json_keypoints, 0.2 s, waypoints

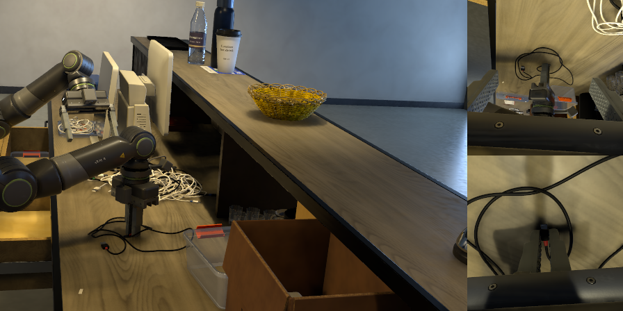R 610 -3 15, 0 0 -100, 56 -83 0, 9. L 531 250 174, 17 -62 -76, 97 26 0, 110. Camera 406 -1380 600, 29 92 -27, 96 -27 9
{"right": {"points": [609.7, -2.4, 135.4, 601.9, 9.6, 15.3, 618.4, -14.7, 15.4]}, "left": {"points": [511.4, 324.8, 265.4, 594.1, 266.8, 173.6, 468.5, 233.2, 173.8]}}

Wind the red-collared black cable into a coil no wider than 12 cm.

{"right": {"points": [608.7, -3.6, 136.4, 603.5, 4.5, 16.4, 614.8, -12.0, 16.4]}, "left": {"points": [510.9, 325.0, 265.5, 593.5, 267.0, 173.7, 467.9, 233.4, 173.9]}}
